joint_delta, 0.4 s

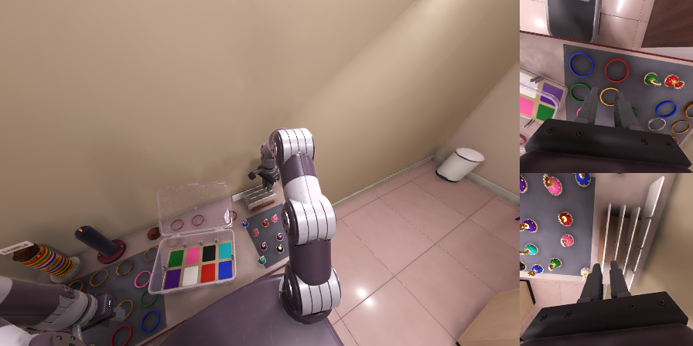R joints 16 34 15 86 0 43 55, 497 -316 977, 3 -1 -100, 95 32 3, 17. L joints 34 14 21 132 3 13 -39, 268 326 943, 0 -2 -100, 2 100 -2, 31. Torso joints 736. Base. Camera 16 -36 1615, 64 -32 -70, -44 -90 0

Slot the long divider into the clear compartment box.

R432616459362503551716500 L646568490413464527384500 B500500500
